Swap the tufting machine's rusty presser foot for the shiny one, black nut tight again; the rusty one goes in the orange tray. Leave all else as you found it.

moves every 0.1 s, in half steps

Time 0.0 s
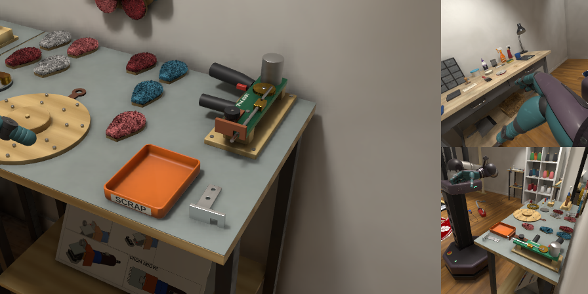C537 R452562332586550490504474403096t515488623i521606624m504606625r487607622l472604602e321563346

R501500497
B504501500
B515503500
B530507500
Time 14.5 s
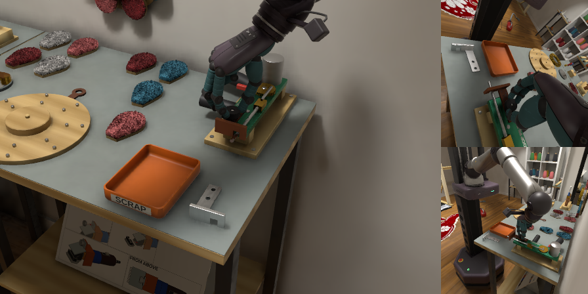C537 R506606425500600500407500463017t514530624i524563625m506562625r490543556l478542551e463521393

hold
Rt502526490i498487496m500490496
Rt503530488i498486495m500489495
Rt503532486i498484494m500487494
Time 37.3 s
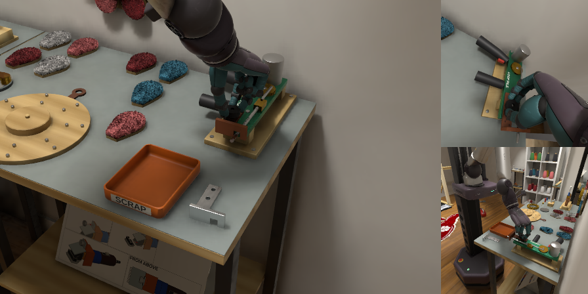C537 R506606425500600499560500580018t516530624i523562624m506564625r490542556l478542551e436486387

R503496498502376499500r500502499
R503496498501368502500
R503496498501366502500
R503496498501364502500
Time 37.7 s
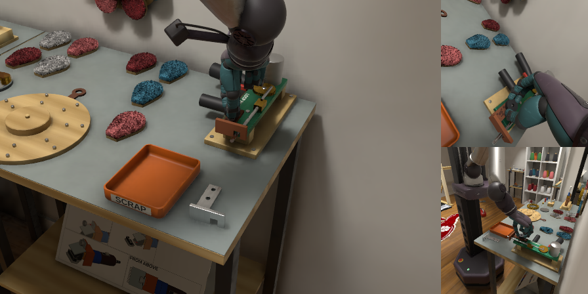C537 R506606425500600499488501599018t516530624i523562624m506563625r490543555l478542551e448492385

R502496499501364502500
R502496499501364502500
R503496501501364502500t497516495
R503496501501364502500
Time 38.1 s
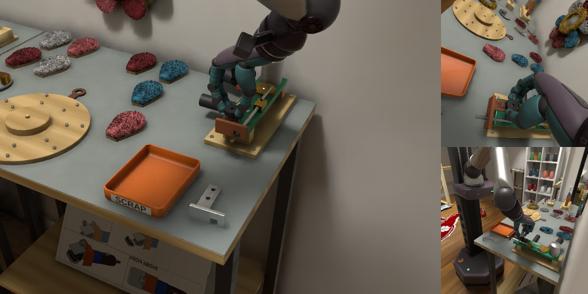C537 R506606425500600500421500561018t516530624i523562624m506563625r490543555l478542551e459505387

R503496501500364500500
R501496502502364499500
R499496503502364499500
R499496503500370500500
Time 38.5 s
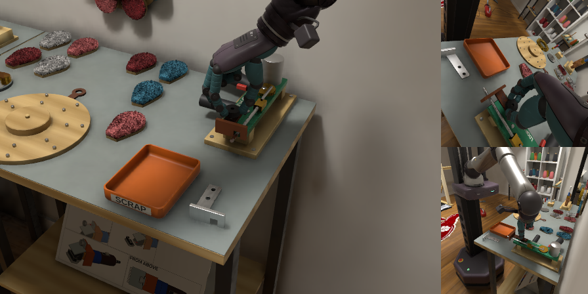C537 R506606425500600501401500486018t515530624i524562624m506564625r490543555l478542551e462518392

R499496503500404500500
hold
hold
R497496502500496500500
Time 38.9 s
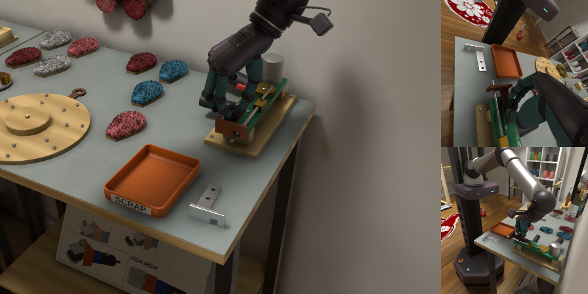C537 R506606425500600500410500455018t515530624i524562624m506564625r490543555l478542551e460523396

hold
hold
R497496502499510498500t498509498i500497500m500496499
R497496502499526498500t500501500i500499500m500499500
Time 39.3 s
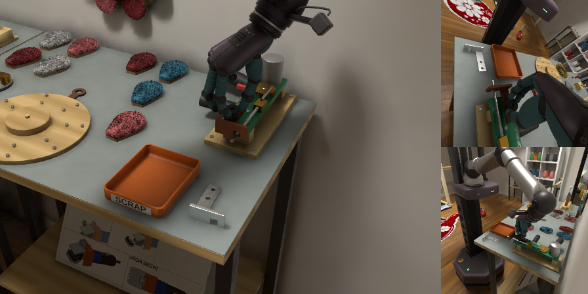C537 R506606425500600500410499457019t515529624i524562625m506564625r490543555l478542551e460524397

R498496501502562499500t500498500i500502500m500502500
R498496501502598499500t500497500i500505500m500504500
R500496500502624499500
R500496500500634500500
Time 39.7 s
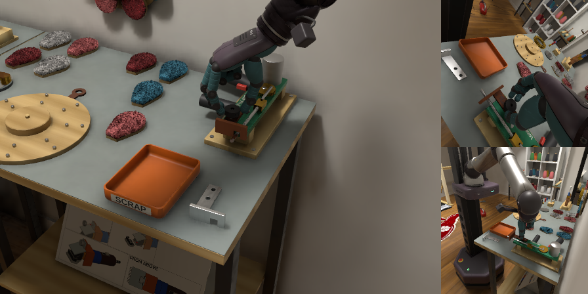C537 R506605425500600500401500510026t515526624i524566625m506568625r490543555l478542551e462518393

R499496498500636500500i500500499
R499496498500638500500i500499500
R501498497500636500500
R499498498500636500500t500499500i500501501r500499502l500499501
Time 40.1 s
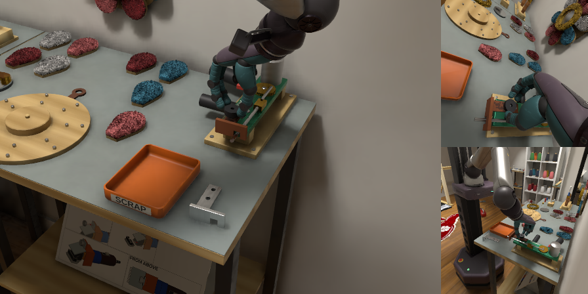C537 R506605426500600500438500579027t515525624i524566625m506568625r490543555l478542551e457505388

R499498498502636499500i500501500
R499498498502636499500
R499498498500636500500i500501500r500500502l500500501
R500500496500636500500m500501500l501497503
